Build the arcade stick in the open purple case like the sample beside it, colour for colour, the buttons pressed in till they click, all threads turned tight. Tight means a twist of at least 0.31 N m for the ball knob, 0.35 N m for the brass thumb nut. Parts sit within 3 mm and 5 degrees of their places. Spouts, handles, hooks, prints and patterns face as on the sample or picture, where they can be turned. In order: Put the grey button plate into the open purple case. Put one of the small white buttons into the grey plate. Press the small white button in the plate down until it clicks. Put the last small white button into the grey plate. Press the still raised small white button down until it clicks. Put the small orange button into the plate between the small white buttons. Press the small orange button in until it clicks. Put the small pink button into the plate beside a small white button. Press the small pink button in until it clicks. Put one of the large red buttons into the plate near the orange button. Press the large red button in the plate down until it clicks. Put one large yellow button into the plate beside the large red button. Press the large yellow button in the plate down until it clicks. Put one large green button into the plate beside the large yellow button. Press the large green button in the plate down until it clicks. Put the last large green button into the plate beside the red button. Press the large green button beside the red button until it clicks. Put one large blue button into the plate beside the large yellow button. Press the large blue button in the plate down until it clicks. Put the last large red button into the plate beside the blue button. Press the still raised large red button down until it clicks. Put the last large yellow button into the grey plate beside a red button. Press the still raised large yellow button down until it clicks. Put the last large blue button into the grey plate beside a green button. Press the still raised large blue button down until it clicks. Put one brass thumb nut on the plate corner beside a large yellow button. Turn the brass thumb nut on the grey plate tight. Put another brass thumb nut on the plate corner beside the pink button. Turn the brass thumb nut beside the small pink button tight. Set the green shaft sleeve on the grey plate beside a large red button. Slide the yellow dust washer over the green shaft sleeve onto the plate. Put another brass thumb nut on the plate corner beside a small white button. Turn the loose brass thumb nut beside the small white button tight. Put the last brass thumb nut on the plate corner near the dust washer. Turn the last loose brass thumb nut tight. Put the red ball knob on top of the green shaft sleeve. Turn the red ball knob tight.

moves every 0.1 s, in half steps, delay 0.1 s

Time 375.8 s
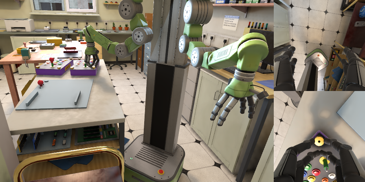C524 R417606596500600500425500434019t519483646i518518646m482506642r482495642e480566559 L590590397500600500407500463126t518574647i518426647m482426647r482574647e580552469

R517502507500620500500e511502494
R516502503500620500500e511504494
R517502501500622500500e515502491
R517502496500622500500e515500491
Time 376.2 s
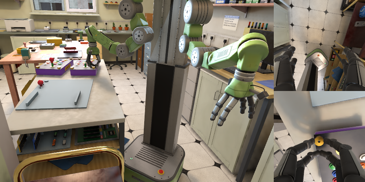C524 R420606597500600500401500513019t519482646i518517646m482506642r482495642e482566558 L590590397500600500407500463126t518574647i518426647m482426647r482574647e580552469

R514502493500616500500t500513495i500484494m500493497r500507497e513504490
R509504493500592500500t500504498i500494498m500497499r500502499
R506502496500564500500t500499500i500501500m500501500r500499500
R503502497500540500500t500499500i500501500m500501500r500499500
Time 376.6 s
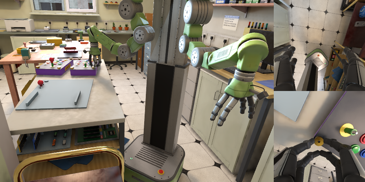C524 R423606595499600500439500579020t518482646i518517646m482507642r482495642e485567556 L590590397500600500407500463126t518574647i518426647m482426647r482574647e580552469

R503502499500522500500t500499500i500502500m500502500r500498500
R502502501500510500500t500498500i500502500m500502500r500498500
Rt500494500i500505500m500508501r500492501
Rt500493500i500505500m500512503r500487503
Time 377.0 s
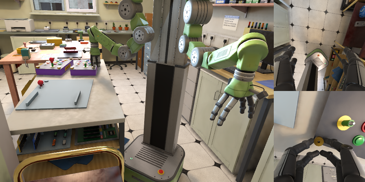C524 R424607594499600500456500590025t518479647i518519646m482509643r482492642e486568556 L590590397500600500407500463126t518574647i518426647m482426647r482574647e580552469

Rt500496500m500513503r500486503
R499500502500496500500t500501500m500510503r500489503
R498500504501476498500t500502500i500501500
R495498507501452498500i500501500m500503501
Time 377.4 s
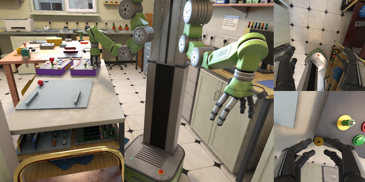C524 R424607595499600500455499589035t518473647i518524646m482521646r482479645e486568556 L590590397500600500407500463126t518574647i518426647m482426647r482574647e580552469

R491498511501418498500m500502500r500498500
R488498512501394498500
R487500510503382499500m500501500r500499500
R484498506504380500500
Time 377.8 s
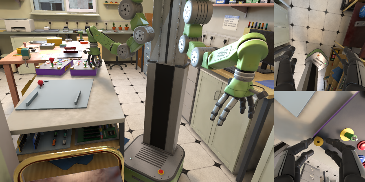C524 R422606596501600501416500555034t518475647i518525647m482524646r482476646e484566557 L590590397500600500407500463126t518574647i518426647m482426647r482574647e580552469

R483498504504378500500e501478498
R483498499504378500500
R485500494504378502500
R486500492503378503500
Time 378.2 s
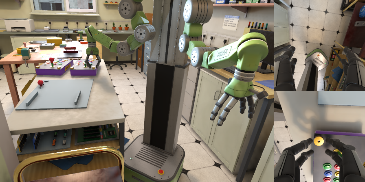C524 R418606597499600504404500472034t518475647i518525647m482525646r482475646e484561557 L590590397500600500407500463126t518574647i518426647m482426647r482574647e580552469

R489498489501378503500
R492498488501378503500
R496498485501378503500e506500496
R498498484500378504500e506504496
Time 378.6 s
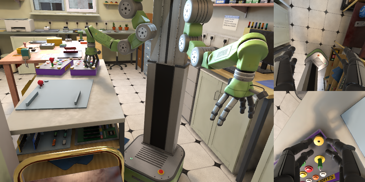C524 R416606594494600502459500409034t518475647i518525647m482525646r482475646e485559556 L590590397500600500407500463126t518574647i518426647m482426647r482574647e580552469

R502498486500380504500e505504498
R506498487498380504500e503500499
R509500489498378504500e500498500
R511498489497378503500e497496503
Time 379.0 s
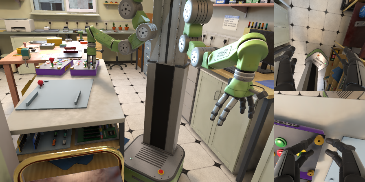C524 R416606590492600496542500409034t518475647i518525647m482525646r482475646e486560555 L590590397500600500407500463126t518574647i518426647m482426647r482574647e580552469

R514498493497376503500e494494504
R517500496497378501500e491494505
R518500499497378501500
R514498502496382500500e488490508
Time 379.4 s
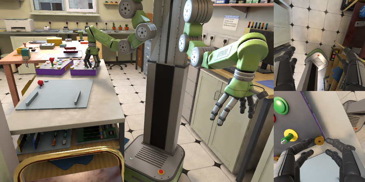C524 R419606588497599489597500474034t518475647i518525647m482525646r482475646e485558556 L590590397500600500407500463126t518574647i518426647m482426647r482574647e580552469

R512498503496406498500e488498508
R509500504498436499500t500503500i500497500m500498500r500502500e491502505
R505498504500462500500t500508500i500492500m500492500r500508500
R503500503500480500500t500512500i500488500m500488500r500511500
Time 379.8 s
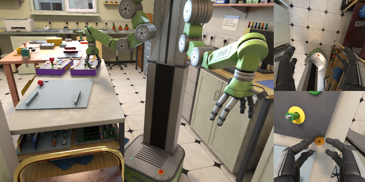C524 R421605588506599488592500539033t518475647i518525647m482525646r482475646e483557557 L590590397500600500407500463126t518574647i518426647m482426647r482574647e580552469

Rt500505498i500492498m500492498r500507498
Rt500518491i500472486m500473487r500527487
Rt500533479i500453466m500457469r500543469
Rt500541470i500446453m500454458r500546459
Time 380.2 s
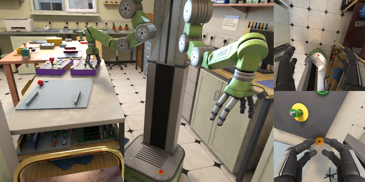C524 R422605589507599488588499548020t518482646i518518646m482511644r482488644e482556557 L590590397500600500407500463126t518574647i518426647m482426647r482574647e580552469

Ri500447454m500461465r500539465
Rt500542471i500446453m500460465r500540465
R502496501t500541472i500445453r500540466
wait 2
R496496500499546502500
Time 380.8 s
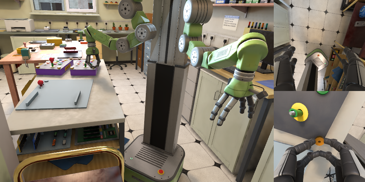C524 R422606589507599488588499547018t518484645i518518645m482504640r482495640e483556557 L590590397500600500407500463126t518574647i518426647m482426647r482574647e580552469

R489496500499592502500
R487496501500614500500e505526498
R486496503500614500500e509516495
R486496507500616500500
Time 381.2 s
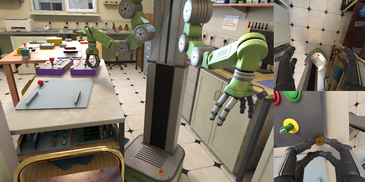C524 R419606588498599486598499479018t518484644i518518645m482504640r482496640e484561557 L590590397500600500407500463126t518574647i518426647m482426647r482574647e580552469

R487496510500616500500
R488496512502616501500
R492496514502616501500
R494496515500616500500
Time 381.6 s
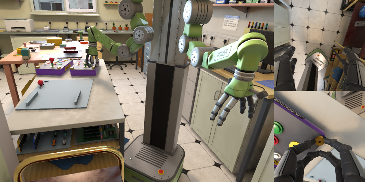C524 R416606590489599492559500419018t518484645i518518645m482504640r482496640e484567557 L590590397500600500407500463126t518574647i518426647m482426647r482574647e580552469

R497496516500616500500
R499496517500616500500
R504496517500616500500
R506496516500616500500
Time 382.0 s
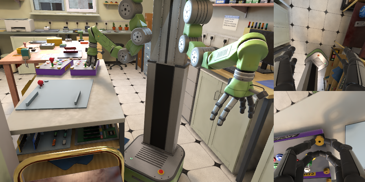C524 R416606593486599502481499402018t518484645i518518645m482504640r482496640e485573556 L590590397500600500407500463126t518574647i518426647m482426647r482574647e580552469

R509496515501616498500
R512496514501616498500e494496504
R513496510500616500500
R515496506500616500500
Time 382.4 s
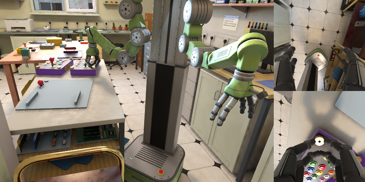C524 R418606596492599512415500447018t518484645i518517645m482504640r482496640e484576556 L590590397500600500407500463126t518574647i518426647m482426647r482574647e580552469

R515496504500616500500
R516496503498616499500
R516496498498616499500
R515496496498616499500
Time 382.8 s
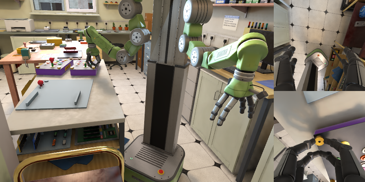C524 R422606596505599513407500536018t518484645i518517645m482504640r482496640e482573557 L590590397500600500407500463126t518574647i518426647m482426647r482574647e580552469

R513496495500612500500t500533481i500453468m500467475r500533476
R509496493500590500500t500512496i500481493m500487494r500513494
R506496496500564500500t500499500i500500501m500500501r500501500
R505498498500538500500t500499500i500501500m500501500r500499500
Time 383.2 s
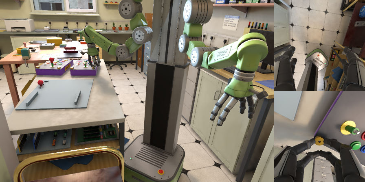C524 R423606595512599509443499582019t518483645i518518646m482505641r482495641e482568557 L590590397500600500407500463126t518574647i518426647m482426647r482574647e580552469

R504500500497522501500t500499499i500502499m500501499r500499499
R503500499497510501500t500499499i500502499m500501499r500499499
Rt500496500i500504500m500506501r500494501
R502500501500500500500t500494500i500505500m500512503r500488503
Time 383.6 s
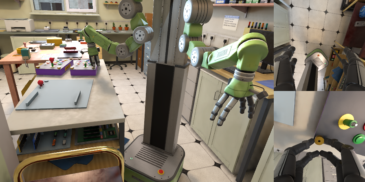C524 R424605594512599506456500590025t518480645i518521646m482507641r482492641e482566557 L590590397500600500407500463126t518574647i518426647m482426647r482574647e580552469

Rt500495501m500514504r500486504
R501500503500496500500t500498501i500502501m500512504r500488504
R498500504500476500500e503494497
R497500507500450500500m500504502r500496502
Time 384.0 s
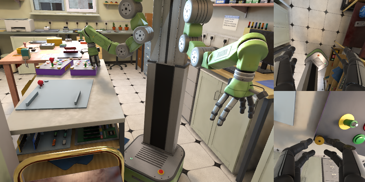C524 R424605594512599507450500587034t518475646i518525647m482522646r482478646e482565557 L590590397500600500407500463126t518574647i518426647m482426647r482574647e580552469

R493500510500418500500m500503501
R491500511500392500500m500502500r500498500
R487498510500378500500r500499500
R486498507500376500500
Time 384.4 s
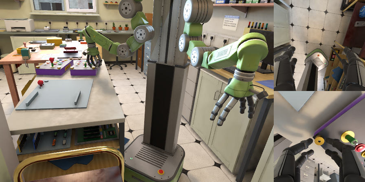C524 R422605596506599512410500545034t518475646i518525647m482525647r482476647e484565556 L590590397500600500407500463126t518574647i518426647m482426647r482574647e580552469

R485500504500376500500
R484500502500376500500
R486500498500376500500
R487500494500376500500
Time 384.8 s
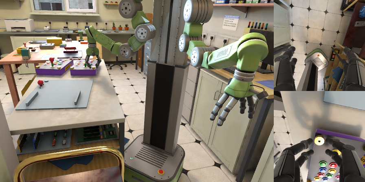C524 R418605596494599513409500459034t518475646i518525647m482525646r482475647e487565555 L590590397500600500407500463126t518574647i518426647m482426647r482574647e580552469

R489500489500376500500
R490500487500376500500
R495498487500376500500
R499500487500376500500
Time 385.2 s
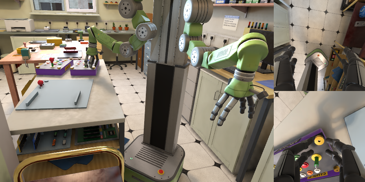C524 R416606594487599504474500403034t518475646i518525647m482525646r482475647e488563554 L590590397500600500407500463126t518574647i518426647m482426647r482574647e580552469

R504500485500374500500
R506500485500374500500e491488507
R509500489498376499500e487494510
R511500489498376499500e485494511 Le500502500
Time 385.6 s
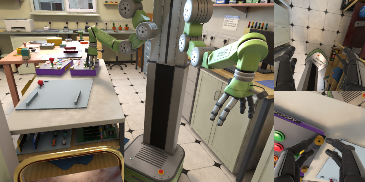C524 R416605590489599492558500419034t518475646i518525647m482525646r482475647e487559555 L590590397500600500407500463126t518574647i518426647m482426647r482574647e580552469

R514498493500374500500
R515500496500374500500e488490508
R518500499500376500500e486498507
R516500503500380500500e488500508
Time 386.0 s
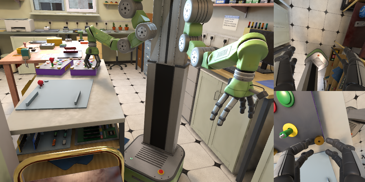C524 R420606588500599486600500494034t518475646i518525647m482525646r482475647e484557557 L590590397500600500407500463126t518574647i518426647m482426647r482574647e580552469

R513498506500404500500e491494505
R508500506498434499500t500502500i500497500m500498500r500503500
R505500504498462499500t500508500i500491500m500492500r500508500
R503500503500480500500t500511500i500489500m500488500r500511500
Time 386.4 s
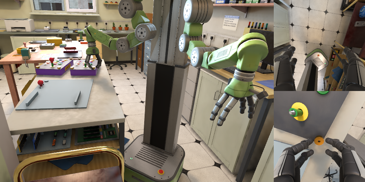C524 R422605589508599488586500552031t518476646i518524647m482524646r482476647e482556558 L590590397500600500407500463126t518574647i518426647m482426647r482574647e580552469

Rt500505499i500491497m500492498r500508498
Rt500519491i500471485m500472486r500528486
Rt500534479i500452465m500457468r500544468
Rt500542470i500446452m500454458r500547458
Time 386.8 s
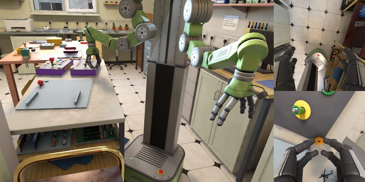C524 R422606589508599489583499556019t518482646i518517646m482506641r482494641e482555558 L590590397500600500407500463126t518574647i518426647m482426647r482574647e580552469

R500498500499508502500m500460465r500540464
R494496498499546502500t500542470i500445452m500459465r500540464
R490496498500590500500t500541471
R486496498500614500500e505526498
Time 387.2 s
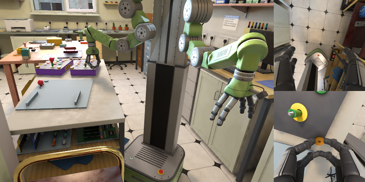C524 R421606588505599487593500538017t518484645i518517646m482505640r482496640e483557557 L590590397500600500407500463126t518574647i518426647m482426647r482574647e580552469

R484496502500618500500e508526497 Le500500500
R485496504500618500500
R486496507502618501500
R487498510502618501500
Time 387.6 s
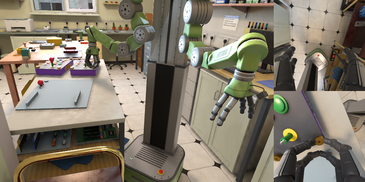C524 R418606589495599487590499457017t518484645i518517646m482504640r482496640e484563557 L590590397500600500407500463126t518574647i518426647m482426647r482574647e580552469

R490498513500618500500
R491496516500618500500
R495496517500618500500
R497496518502618501500
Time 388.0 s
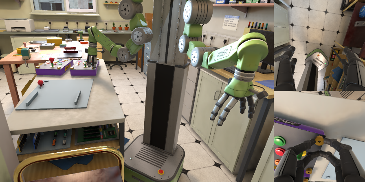C524 R416606591487599496528500404017t518484645i518517646m482504640r482496640e484571557 L590590397500600500407500463126t518574647i518426647m482426647r482574647e580552469

R501498518500620500500
R504498517500620500500
R506498516500620500500e496502498
R509498515501618498500e497492501
